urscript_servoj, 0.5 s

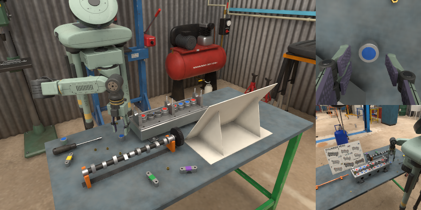R joints 82 100 -73 136 -71 95 -79, 537 -65 65, 0 0 -100, -70 -71 0, 50. Torso joints 599. Base. Camera 1382 -326 652, -77 43 -47, 50 86 -3
servoj([1.4244, 1.7459, -1.2703, 2.3663, -1.2346, 1.6530, -1.3791])
rq_move(150)
set_torso([0.599])
set_base([0.000, 0.000, 0.0000])

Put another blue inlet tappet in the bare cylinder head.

servoj([1.4255, 1.7323, -1.3011, 2.3790, -1.2659, 1.6392, -1.3756])
set_base([0.000, 0.000, 0.0001])
